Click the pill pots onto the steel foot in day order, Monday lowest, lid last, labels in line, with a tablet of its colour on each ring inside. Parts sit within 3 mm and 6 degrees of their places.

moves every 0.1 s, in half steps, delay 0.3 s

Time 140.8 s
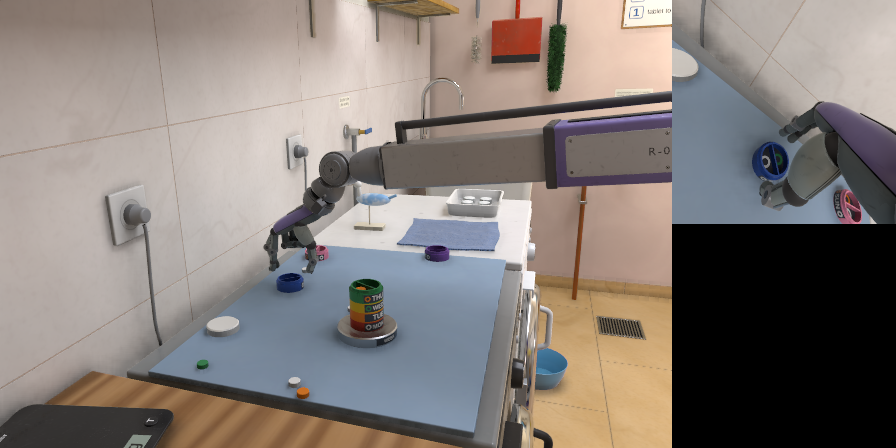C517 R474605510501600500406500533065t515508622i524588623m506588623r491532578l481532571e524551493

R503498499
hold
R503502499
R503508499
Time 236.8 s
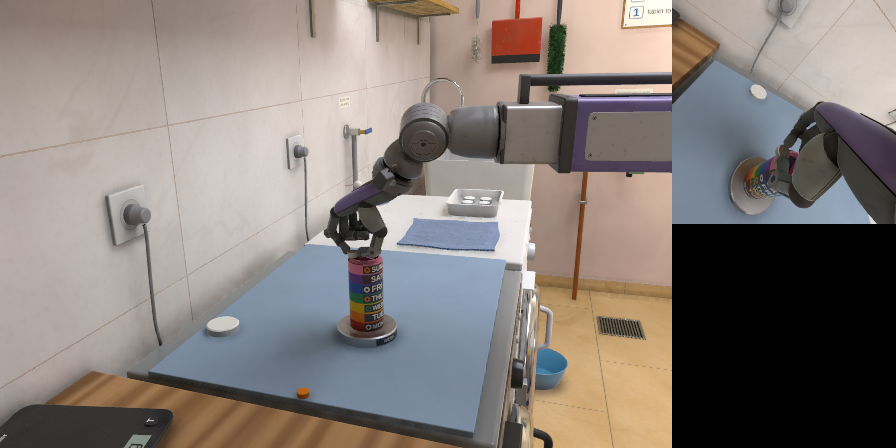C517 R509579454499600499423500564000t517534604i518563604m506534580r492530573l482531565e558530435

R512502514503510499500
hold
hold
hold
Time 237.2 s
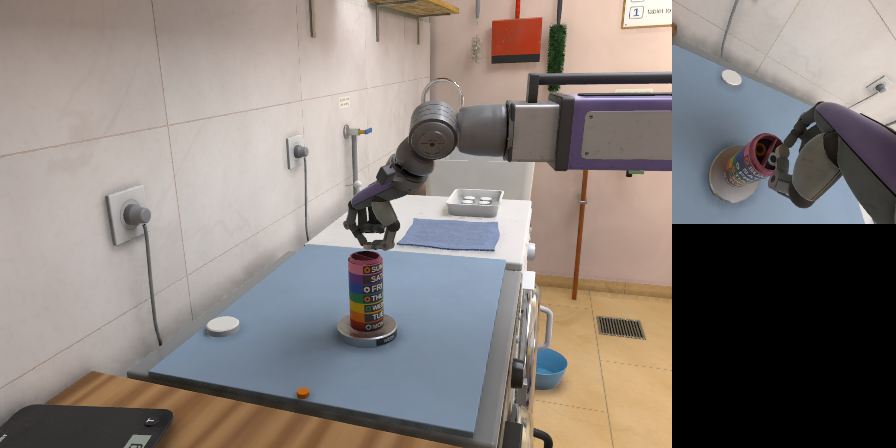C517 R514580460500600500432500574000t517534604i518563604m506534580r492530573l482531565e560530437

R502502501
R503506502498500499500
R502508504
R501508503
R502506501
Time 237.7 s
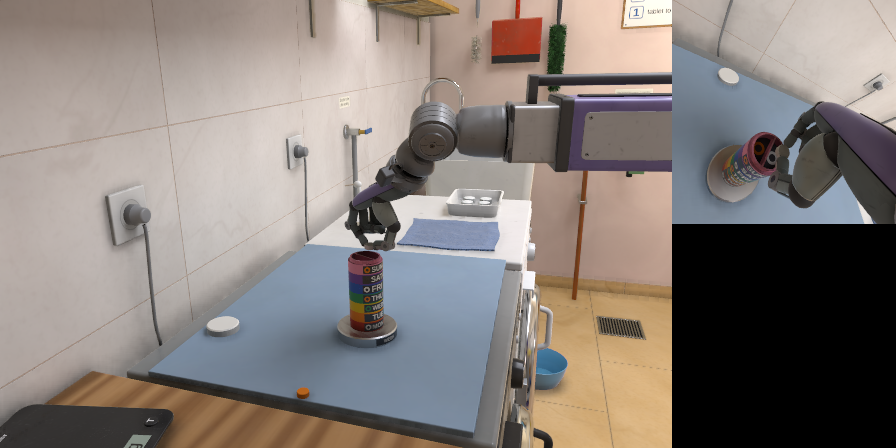C517 R514581460500600500433500574000t517534604i518563604m506534580r492530573l482531565e560531437

R503504499
Rt501502499
hold
hold
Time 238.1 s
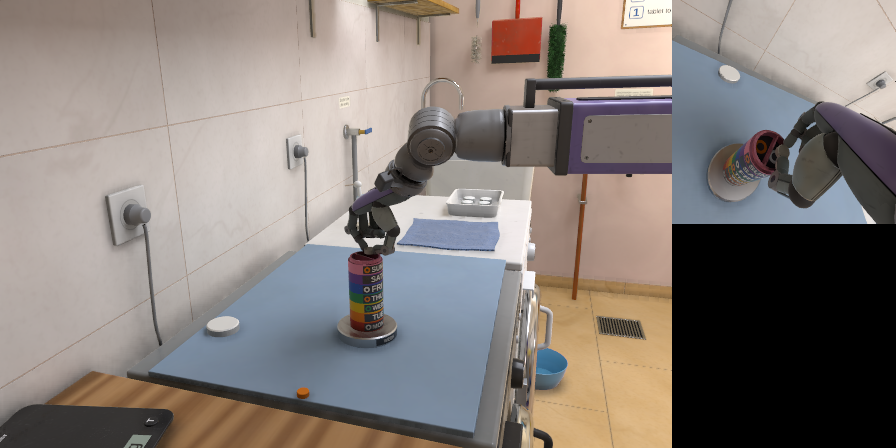C517 R514582460500600500433500574000t517534604i518563604m506534580r492530573l482531565e560532437

Rt500501499i500499500
Rt499500500i500499500r500500501l500500501
Rt500499500i500501500r500500501l500500501
Rt500499500r500500499l501500500
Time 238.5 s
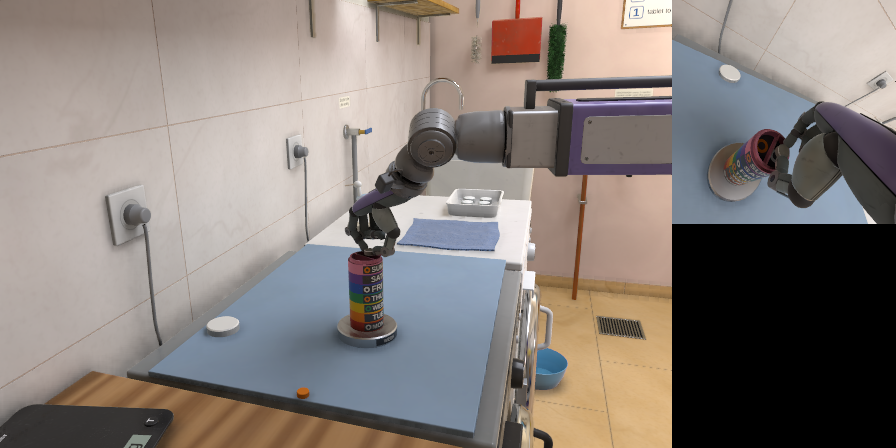C517 R514583460500600500433500574000t518534604i518563604m506534580r492530573l482531565e560532437

Rt500498500i500502500r500500499l500500499
hold
Rt500498500m500500501l500500501
Rm500501503r500501502l500501502
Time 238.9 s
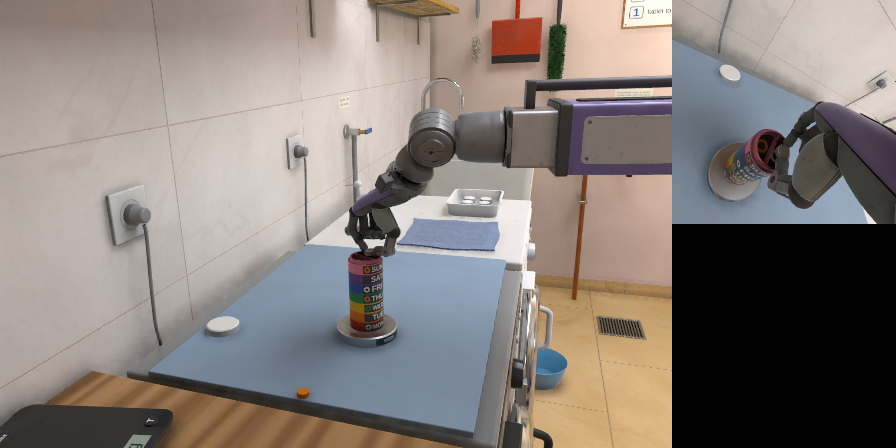C517 R514583460500600500433500574001t517533604i518564605m506534580r492530573l482531566e560532437

R502494501r500501503
R502488501m500501503l500501502
R503478502m500501503r499501503l500500504
R503470502m500501503
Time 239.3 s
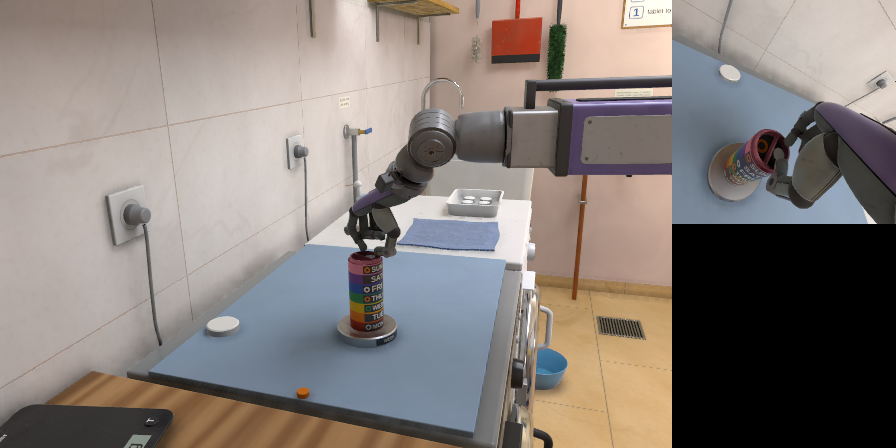C517 R514582460500600500433500574005t517530604i518565605m506535583r492531575l482532567e560532437

R502468501l500500502
R502474501m500501502
R502482501l501501501
hold
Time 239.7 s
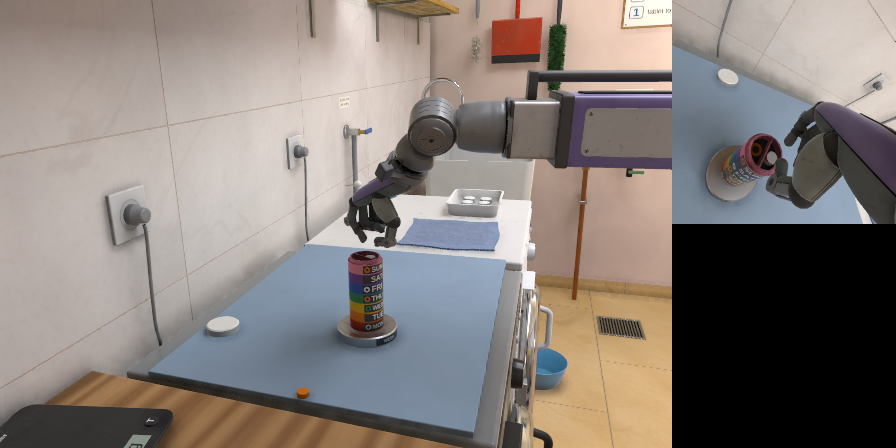C517 R514577460500600500433500574005t518530604i518565605m507535586r491532578l482532570e560528438

hold
hold
R498502492500498500500t500498500i499502500
R489504479500494500500
R479512461499492502500
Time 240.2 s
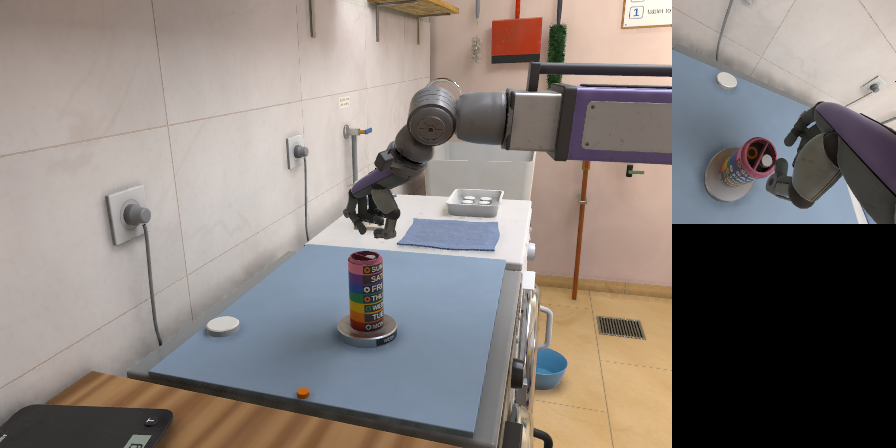C517 R514575460500600500433500574006t518530604i518565605m507536587r491532578l482532570e560526438

R469520446499488502500
R462532435500486500500
R458542430500484500500
R458554430499484502500
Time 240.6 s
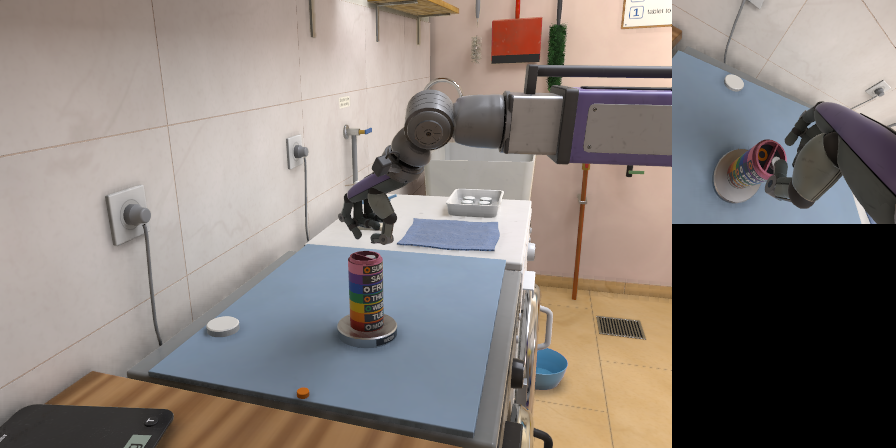C517 R510577454500600500429500571008t518528604i518567605m507536587r491532578l482532570e557529432

R460562431499484502500
R461564434499484502500
R462564435499486502500
R464566436500486500500
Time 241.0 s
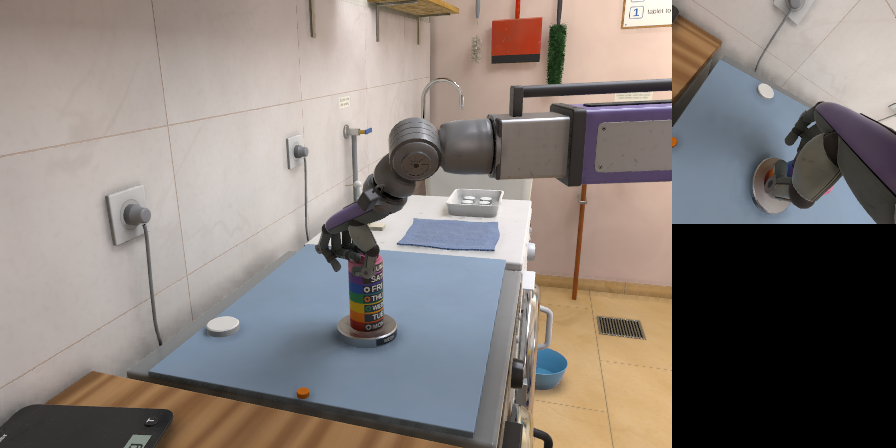C517 R501588439500600500422500562008t518528604i518567605m507536587r491532579l482532570e549538422

R466566437500486500500
R467558443497486501500
R471548452497488501500
R481536465499492502500
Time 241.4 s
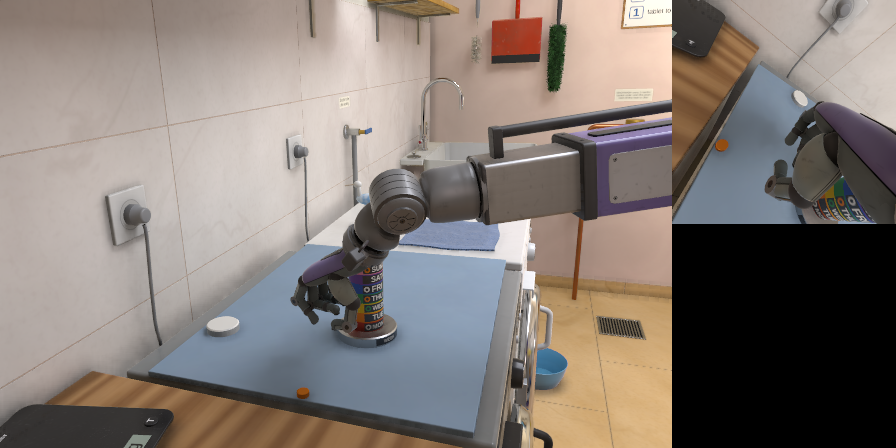C517 R492602425500600501415500553008t518528604i518567605m507536587r491532579l482532570e542550412

R489522479499496502500
R496508491
R499500497500498500500
hold
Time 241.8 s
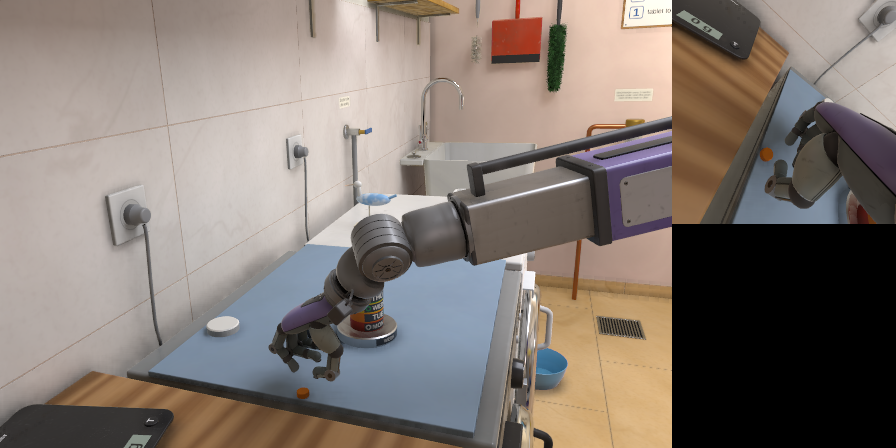C517 R487613415500600500412500547008t518528604i518567605m507536587r491532579l482532570e537558407

hold
R502504501
R502512501
R500520500
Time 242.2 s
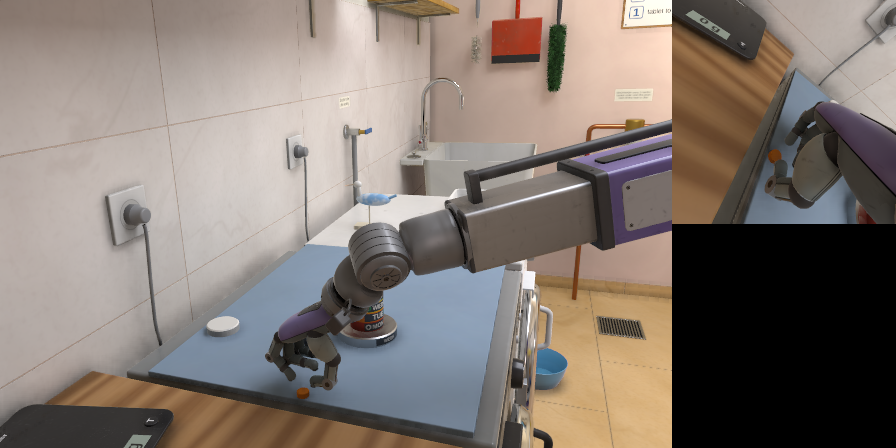C517 R486613414500600500411500546008t518528604i518567605m507536587r491532579l482532570e537558407

R500520500
R502516501
R503508502
hold
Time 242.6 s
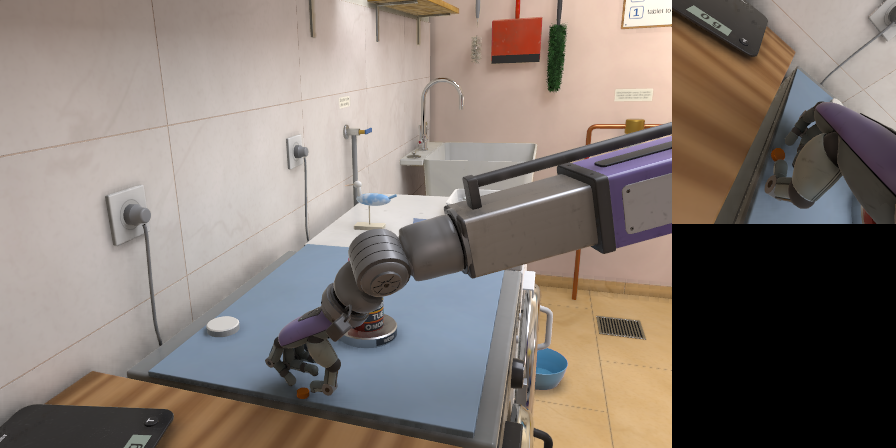C517 R486617414500600500411500546008t518528604i518567605m507536587r491532579l482532570e537561407

R502502501
Ri500500501
hold
Rt500502500i500500501
Rt500505500i500496501
hold
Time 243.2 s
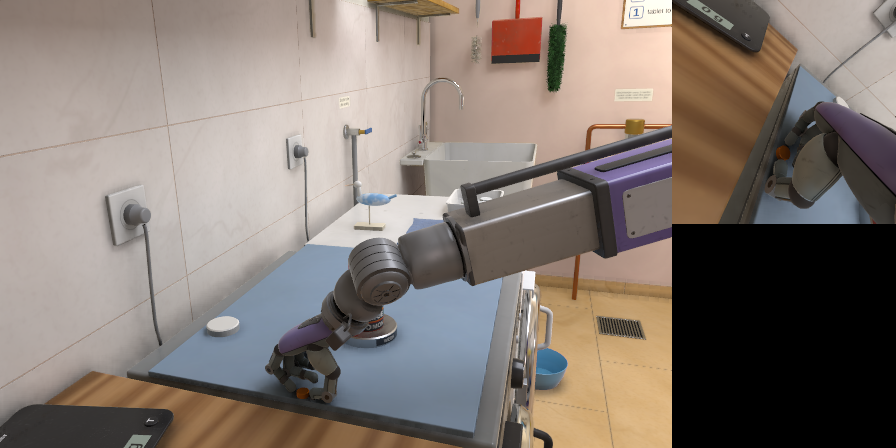C517 R486618414500600500411500546008t518528604i518567604m507536587r491532579l482532570e537562407

Ri500496500
Rt500502500i501495500
hold
Ri500498500
Rt500499499i500499499m500499498r500499498l500500499
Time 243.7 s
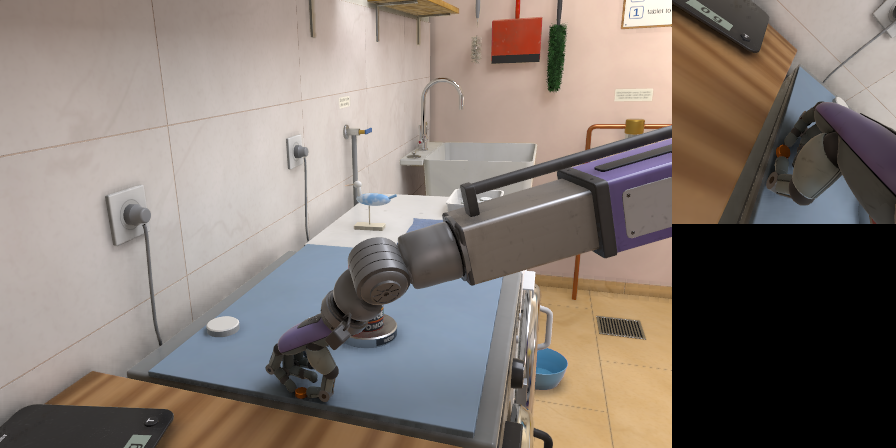C517 R485618414500600500411500546003t518533604i518565605m507536587r491532579l482532570e537562407

Rm500499496r500499496l501499498
R504496500t500500499i500498499m500498496l501499497
R505488503m500499496r500499496l501499497
R508470510500502500500i500498500r500499496l501500498
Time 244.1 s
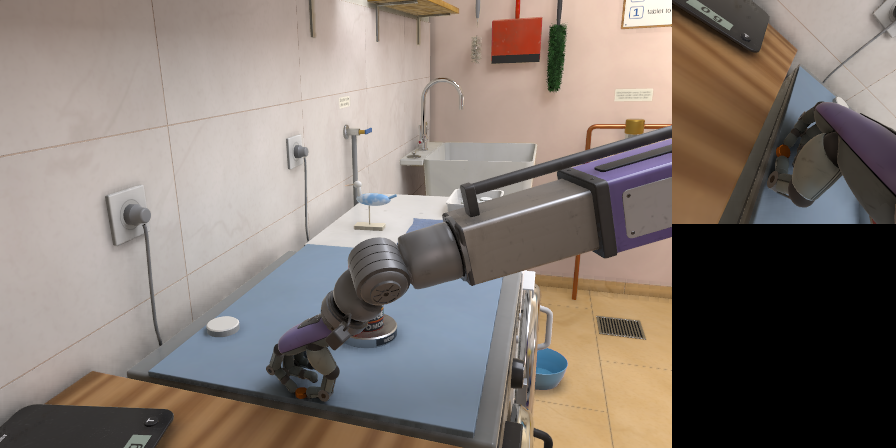C517 R486618414500600500411500546002t517533603i518564604m507536585r491531577l482532569e537562407

R513456522500506500500t500501500
R524442538500510500500
R532432552500512500500m500499499l501500500
R536426564500514500500t500502499i500498499
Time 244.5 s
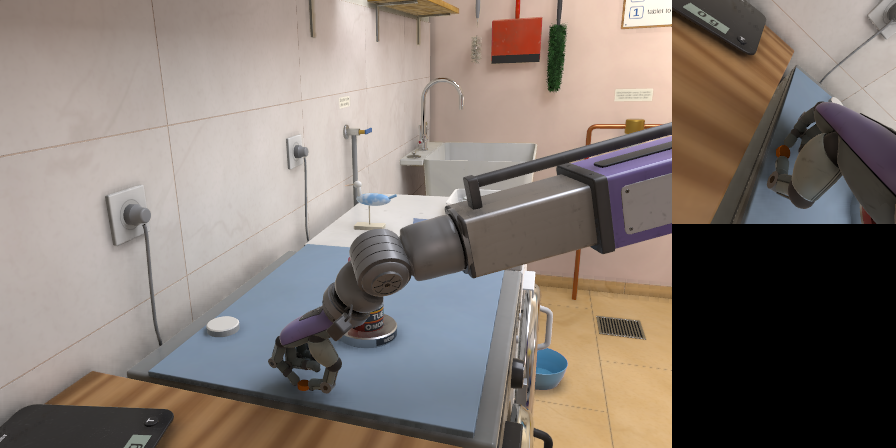C517 R487613416500600500412500548001t518533603i518562604m507535581r491530574l482531566e538558408

R540424569500516500500
R542424573500518500500
R542426573500518500500
R543432575500518500500
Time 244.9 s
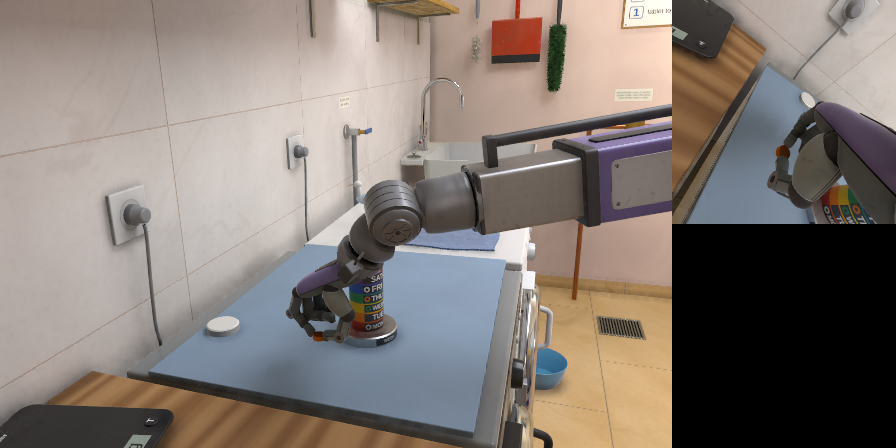C517 R494598429500600499417500556000t517533604i518562604m507534581r491530573l482531565e545545417

R543440575501518498500
R541454572503518499500
R537470562502516501500
R528486547500510500500
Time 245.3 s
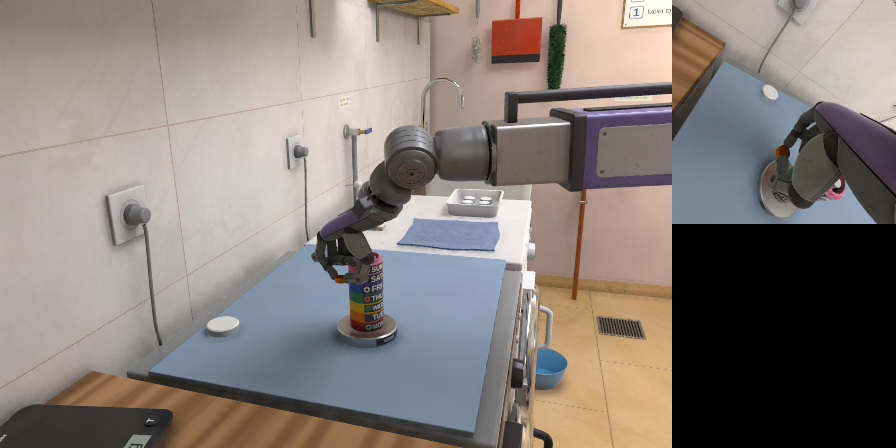C517 R503583445500600499426501567000t517533603i518562604m507534580r491530573l482531565e552533428

R518496532501506498500
R510500515501504498500
hold
R503498502
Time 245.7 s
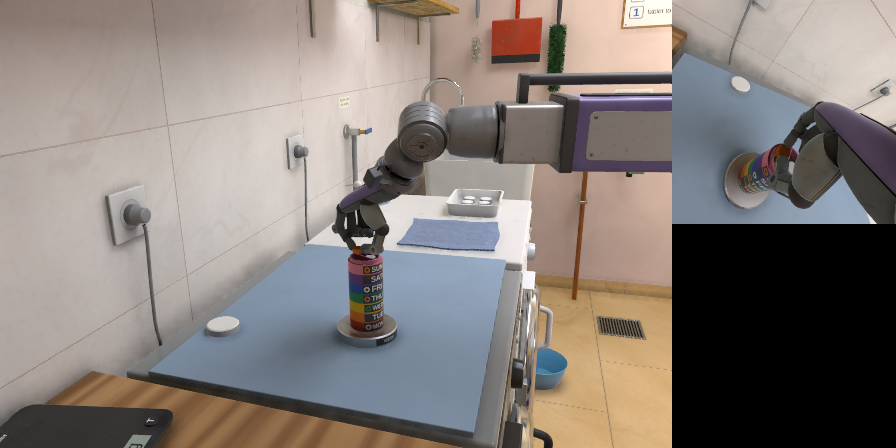C517 R509580455500600499432500573000t517533603i518562604m507534580r491530573l482531565e556530434

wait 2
R502502501502500501500
R500506500
R500510500
R502510501
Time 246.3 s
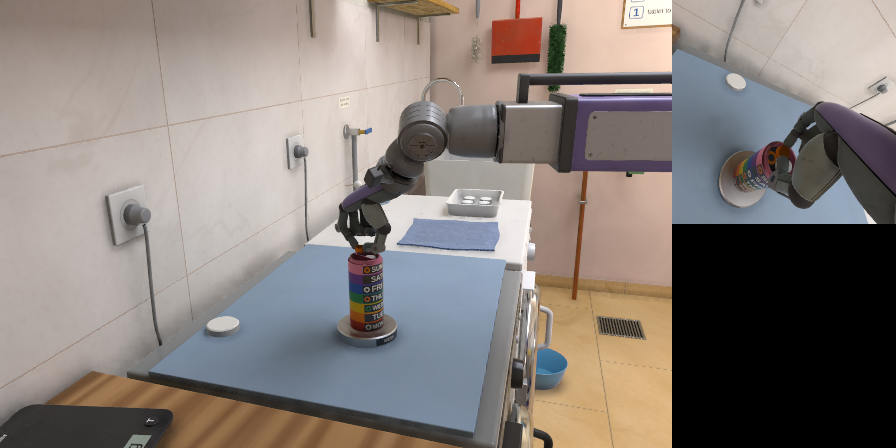C517 R509580456500600500432500574000t517533603i518562604m507534580r491530573l482531565e556530434

R502508501
R502504501
R502502501
hold
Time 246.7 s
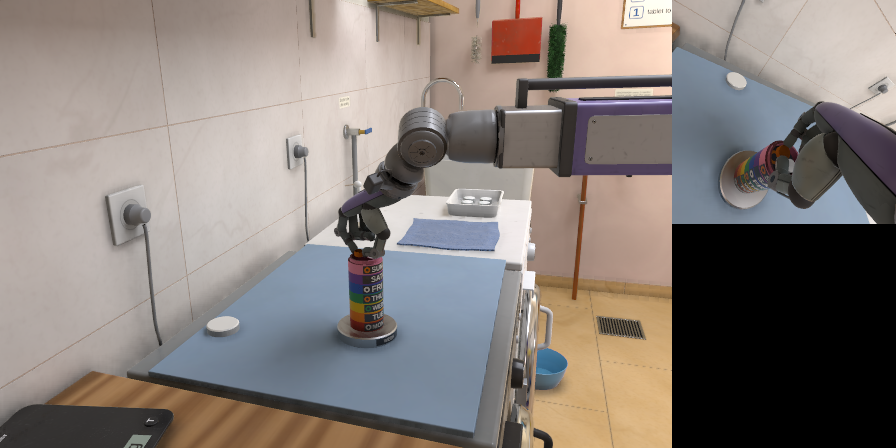C517 R509582456500600500432500574000t517533603i518562604m507534580r491530573l482531565e556532434

hold
hold
Rt500501500i500499500
Rt500501500i500501500r500500501l500500501
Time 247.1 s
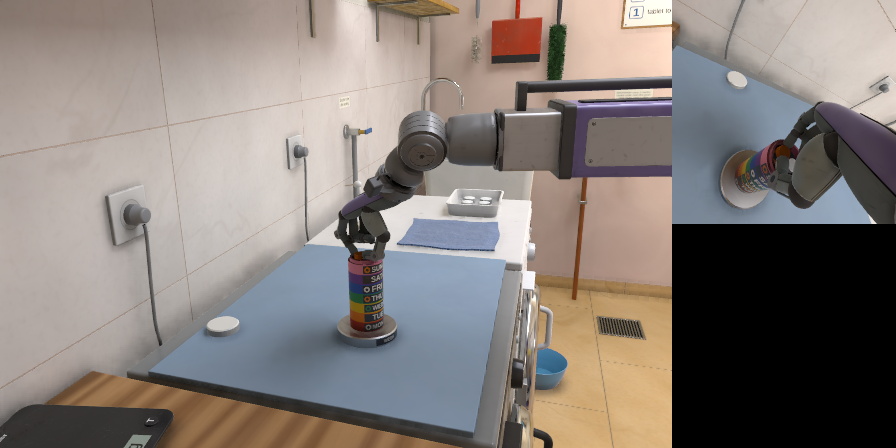C517 R509583456500600500432500574000t517533603i518562604m507534580r491530573l482531565e556533434

Rt500499500r500500501l500500501
Ri500501500r500500499l501500500
Rt500498500i500501500r500500499l500500499
Rt500498500i500502500m500501503r500501501l500501502
R502494501t500498500r500501503
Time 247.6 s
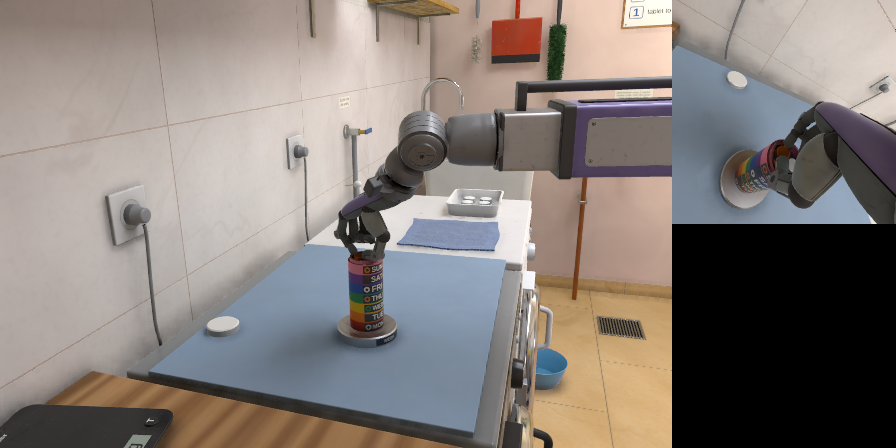C517 R509583456500600500432500574001t517533604i518563604m507534580r491530574l482531566e556533434

R502488501m500501503
R502478501m500501503r500500502l500501502
R503468502m499501503r500500502l500501502
R503468502l500500503
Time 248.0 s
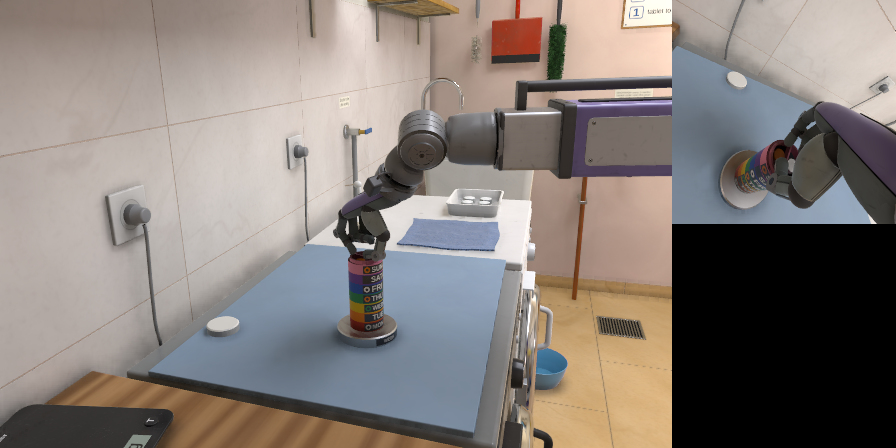C517 R509582456500600500432500574004t518531604i518565604m507535583r491531576l482532567e556532434

R502474501
R502484501m500501501
R502492501
hold
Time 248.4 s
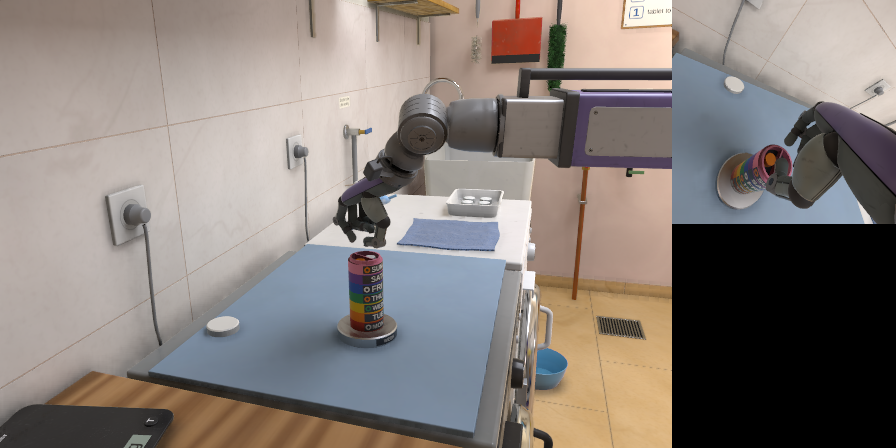C517 R509576456500600500432500574005t518531604i518565604m506536586r491531578l482532570e556527434

hold
Ri499500501
Rt500497504i499504506m500502503
Rt501488512i498516514m499512519
Rt500473517i500528514m498539534
Rt498467514i505531508m499560531
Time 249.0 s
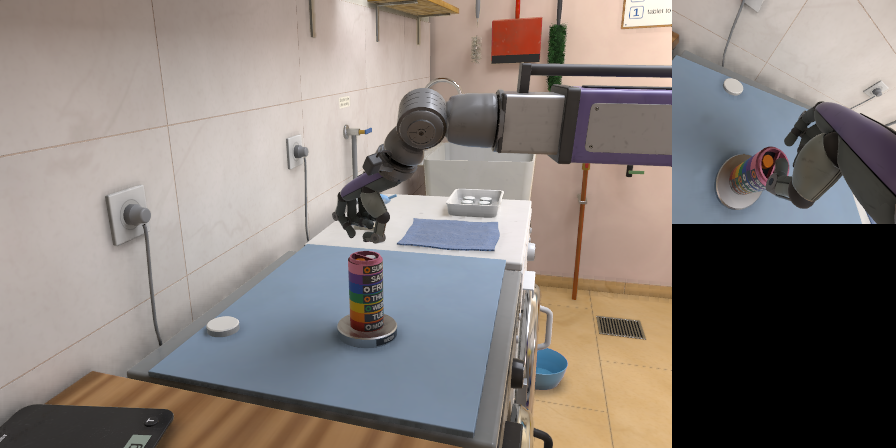C517 R509575456500600500432500574007t518530604i518566606m506537587r491531578l482532570e556526434

Rt499474506i505521501m501548516
Rt500484501i505508499m502530502
Rt499493500i503503499m502514499
Rt498497500
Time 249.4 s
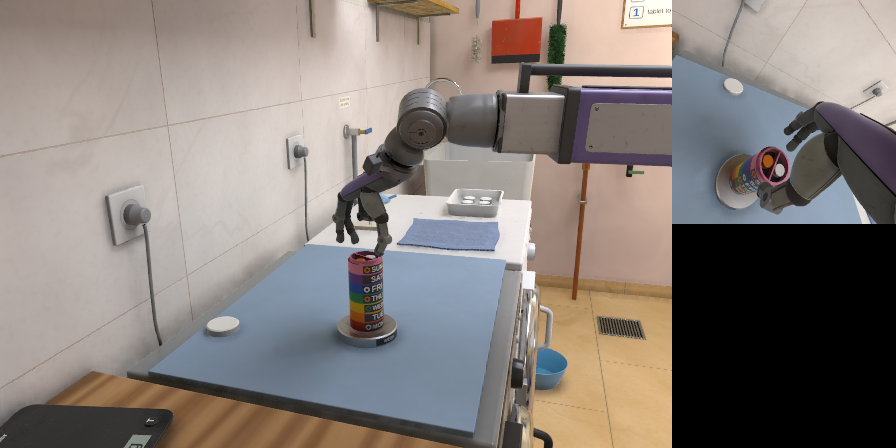C517 R509575456500600500432500574084t517497622i521600620m505591624r491531578l482532570e556526434

R502498501t498502500i501500500m500497500
R492498502t499506500i500496502m500491500
R479496504t500509500i500493502m500488500
R460496508t500510500i500491503m500489500
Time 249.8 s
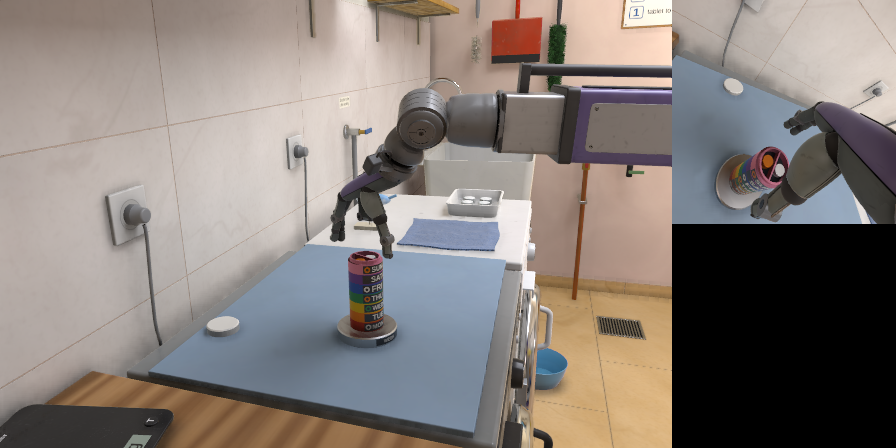C517 R509575456500600500432500574093t515491622i524603619m507603623r491531578l482532570e556526434

R442500511t500510500i500492502m500496500
R426512514t500506500i500493502m500496500
R419522514i500497501
R419534514t500502500i500496501
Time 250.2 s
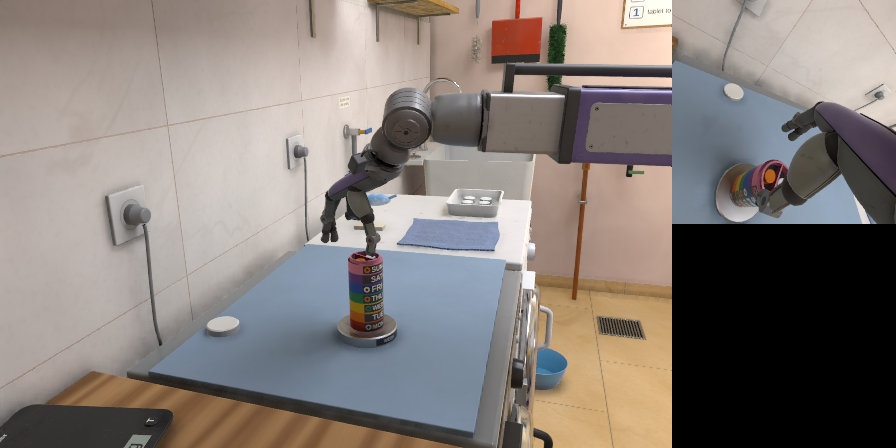C517 R500575457500600500432500574075t515502622i524593622m506590623r491531578l482532570e547526436

R423544514t500502500
R424550513i500499500m500498500r500500499
R424552513t500513499i500494500m500492499r500499497l501500498
R424552513t500501500i501500500m500501500r500500499l501501500
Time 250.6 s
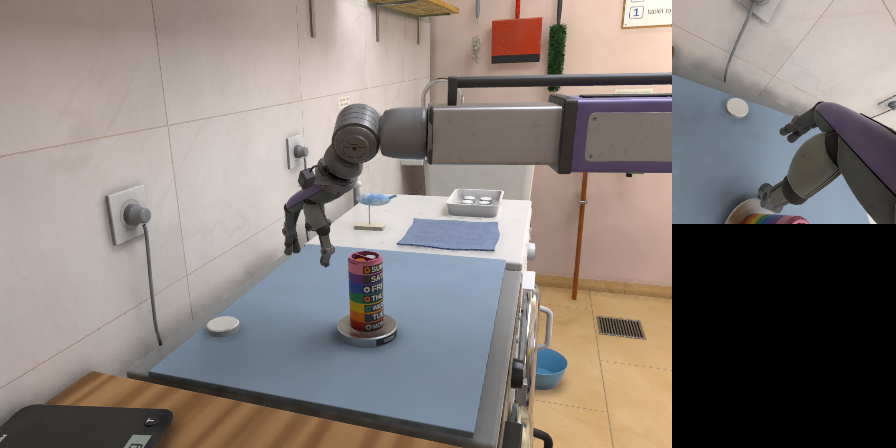C517 R483583460500600500432500574067t515506622i524588623m506588623r491531578l482532570e529532439

R426552514i500501500m500503500
R424550513r500501501
R426550514l500500501
R434544512
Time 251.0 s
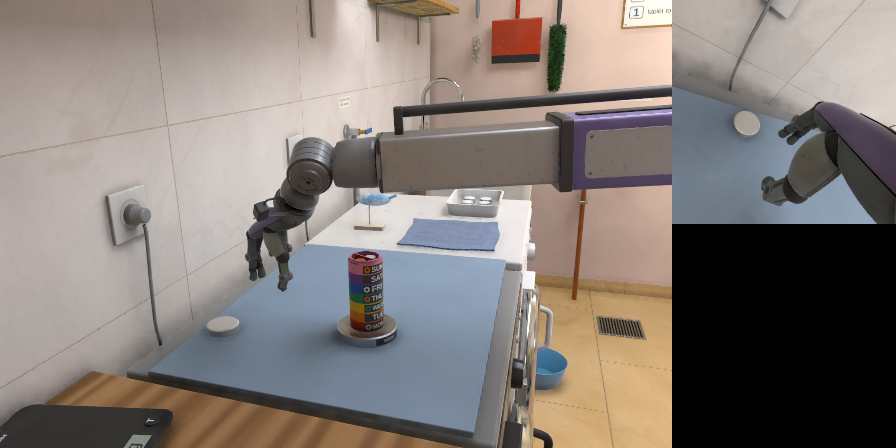C517 R466594463500600500432500574062t515510622i524587623m507587623r491531577l482532570e512542441

R444538511
R461526507
R476514504
R490506501
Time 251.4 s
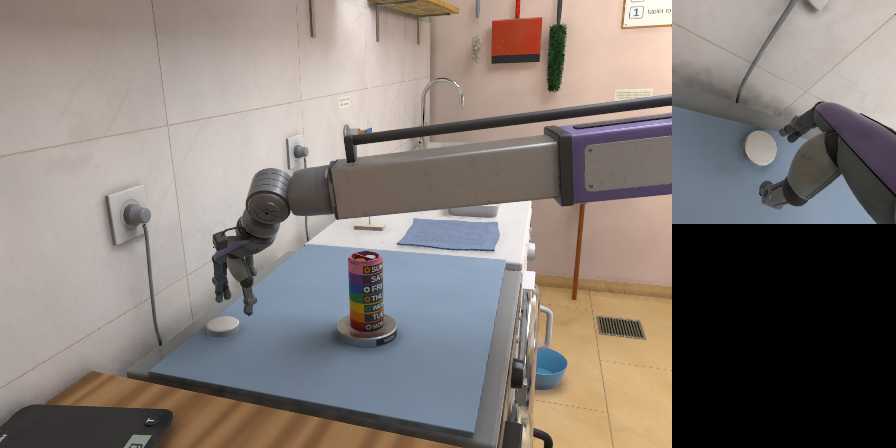C517 R451605466500600500432500574065t515508622i524588623m507588623r492532578l482532570e497551444

hold
hold
hold
hold
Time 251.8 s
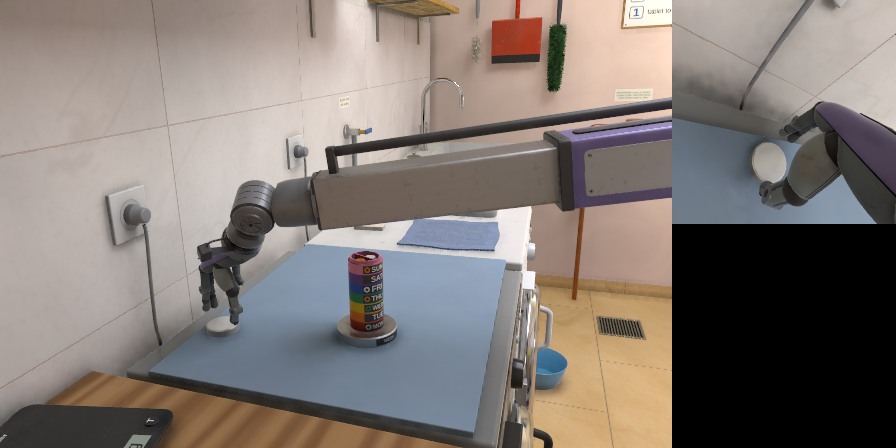C517 R447607466500600500432500574065t515508622i524588623m507588623r491532578l482532570e494554444

hold
R504496500
hold
hold
R502496501
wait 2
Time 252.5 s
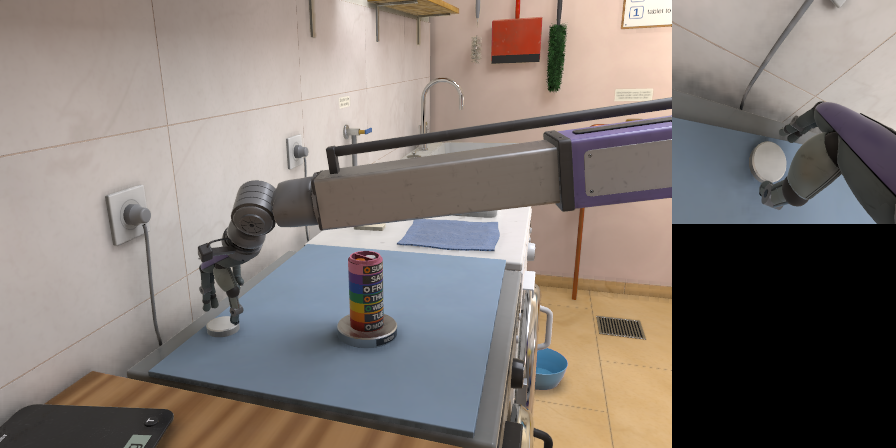C517 R447607466500600500432500574065t515508622i524588623m507588623r492532578l482532570e494554444

R503502499
R500510500498500499500
R500516500
R502518501
R502516501
R502512501
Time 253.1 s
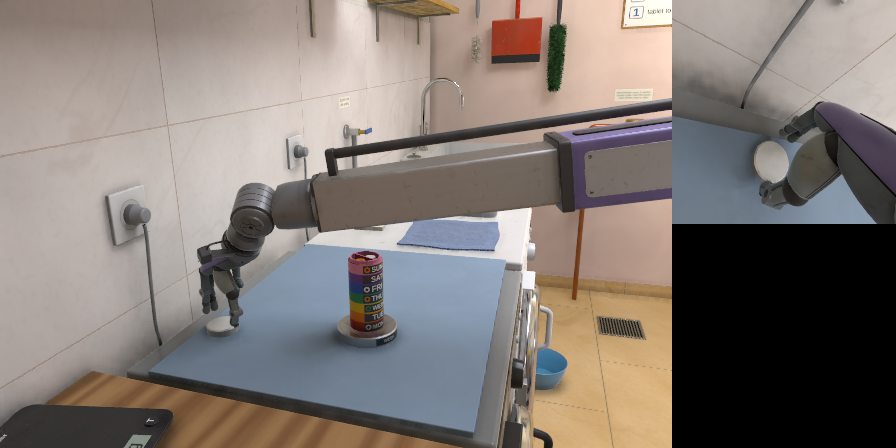C517 R447609466500600500432501574065t515508622i524588623m507588623r491532578l482532570e493555444

R502508501
R503504499
hold
hold
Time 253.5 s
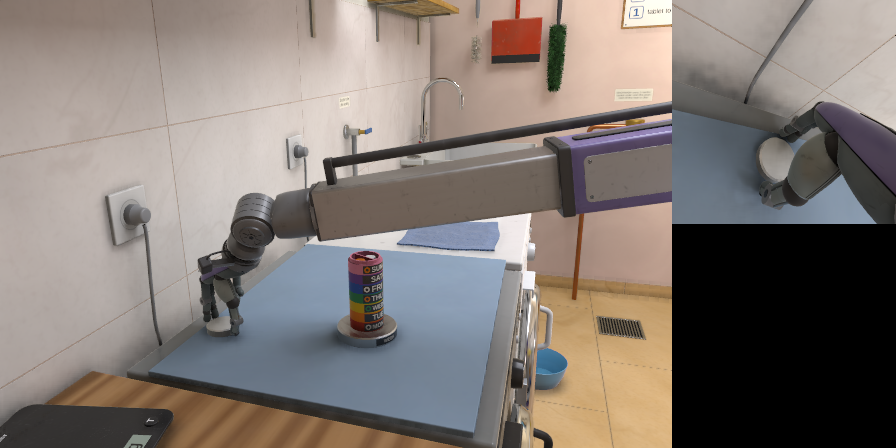C517 R447613466500600500432501574065t515508622i524588623m507588623r491532578l482532570e493559445

hold
Rt500505500m500496500
Rt500506500i500498500m500495500
Rm500495500
Ri500497500m500495500
Ri500497500m500495500
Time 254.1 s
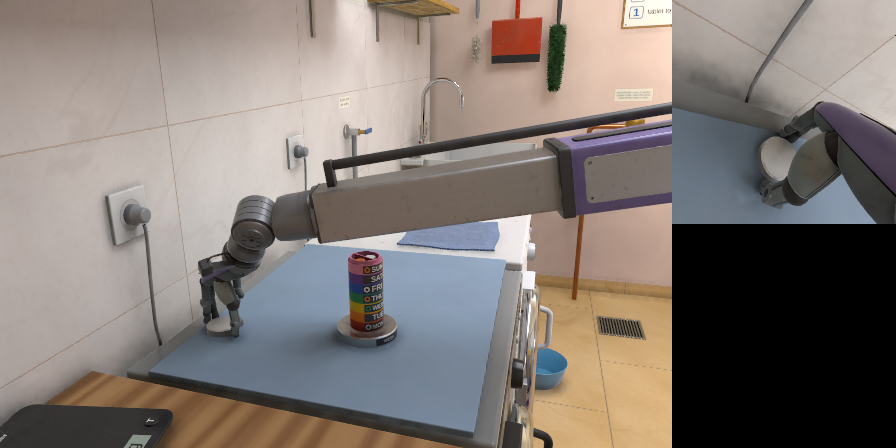C517 R447613466500600500432501574060t516512622i524587623m506585623r491532578l482532570e493559444

Rt499498500i500497500m500499500
Rt499496500i500497500m500501500
Ri500497500
Ri500497500
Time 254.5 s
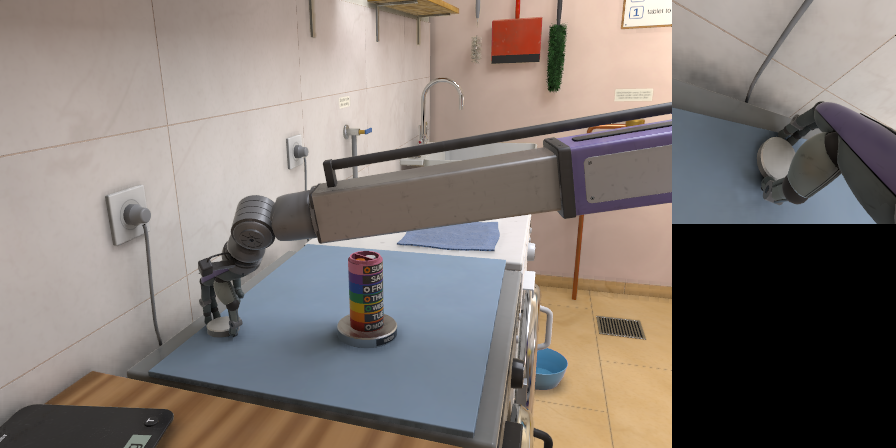C517 R447613466500600500432501574055t515512623i523583623m506581623r491532578l482532570e493559444

Ri500497500
Ri500497500
Ri500497500
Ri500496500
Ri500495500
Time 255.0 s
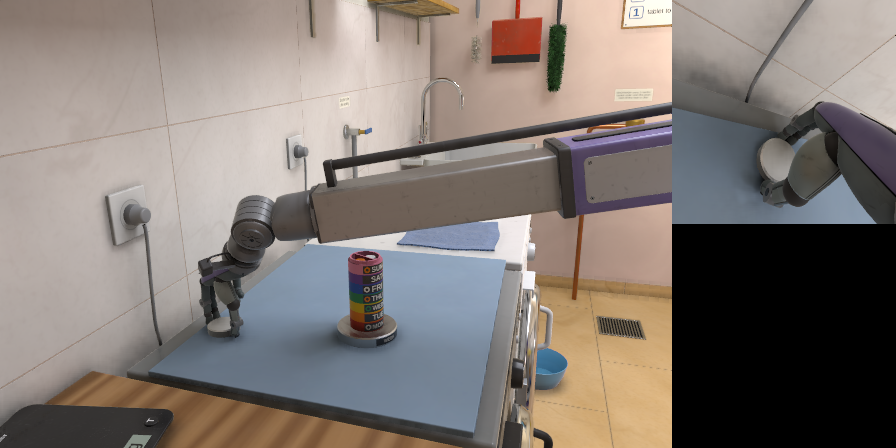C517 R447613466500600500432501574057t515509623i523579623m506582623r491532578l482532570e493559444

Rt500502500i500498500m500499500
Rt501513498i500496499m500495499r500499498l501500499
Rt502522496i499492499m500491498r500499496l501499496
Rt502526495i499486498m499489498l502499496
R502494501t502522496i498484498r500499496l502499496
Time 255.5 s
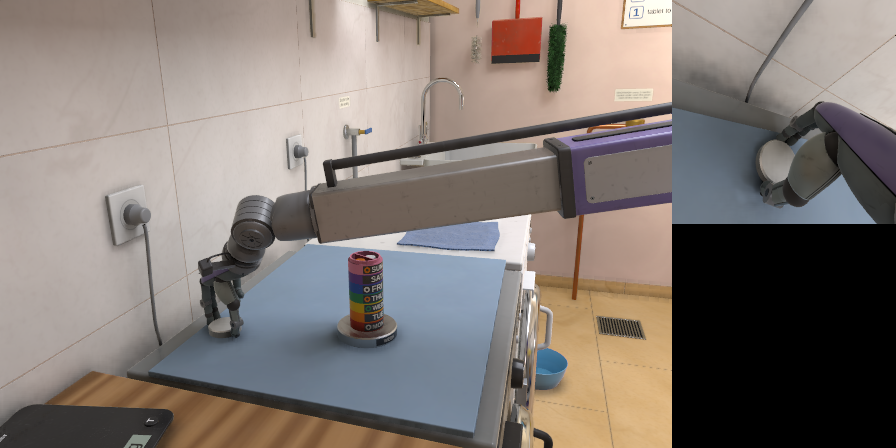C517 R447613466500600500432501574053t515511622i524577623m506581623r492532578l482532570e493559444

R502488501t502522496i498483498m500489498r500499496l502500496
R509478501t502523495r500499496l501499496
R517468499r500499496l501499496
R533456496m500491498r500499496l500499496
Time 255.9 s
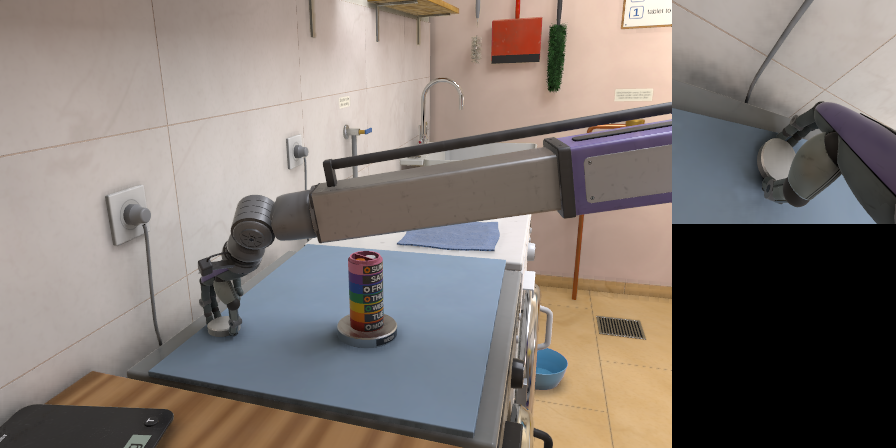C517 R447613466500600500432501574050t515513622i524577623m506578622r492530574l483531564e493558444

R548448494
R565442493r500499496
R575440492r500499496l500501498
R581440490
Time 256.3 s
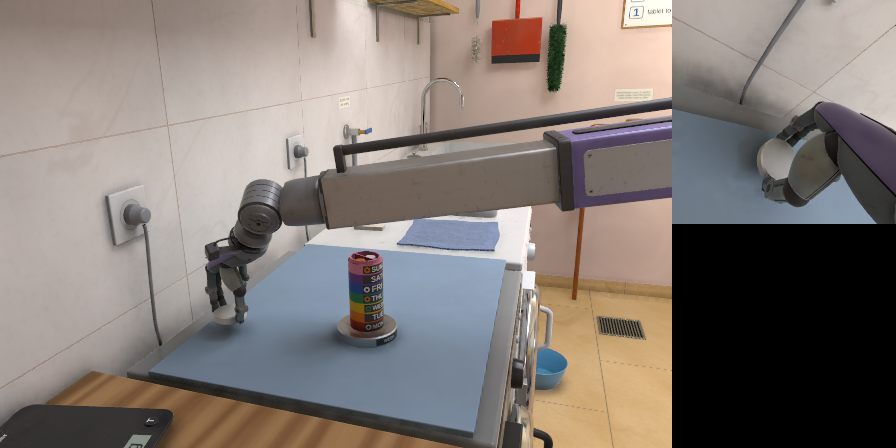C517 R453604465500600500432500574050t515513622i524577623m506578623r492529569l483530559e500551444

R581440490r500500496
R581440490
R581440490
R581442490
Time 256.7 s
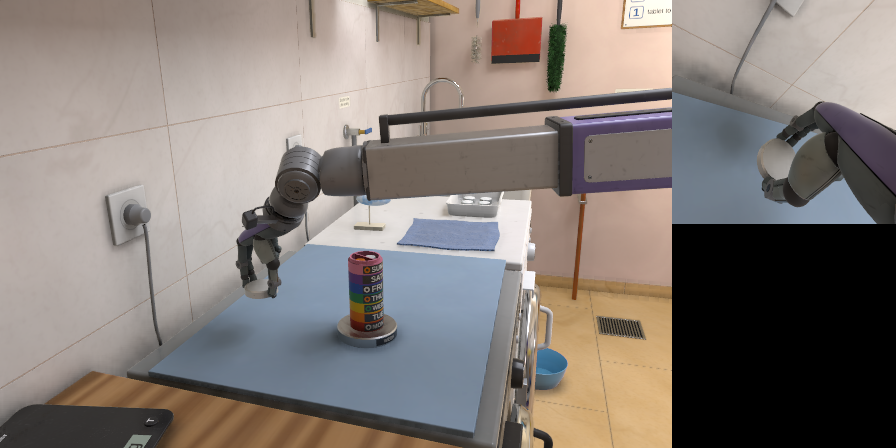C517 R469592463500600500432500574050t515513622i524577623m506578623r492528566l483531557e516540441

R582444492
R585452491
R588462490
R586478489
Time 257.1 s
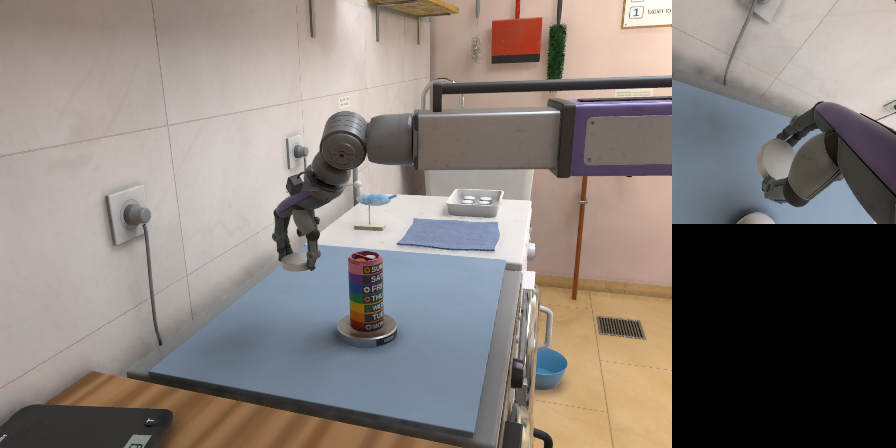C517 R487580461500600500432500574050t515513622i524577623m506578623r492528565l483531557e533530439

R579490489
R564500492
R543502495
R524502498
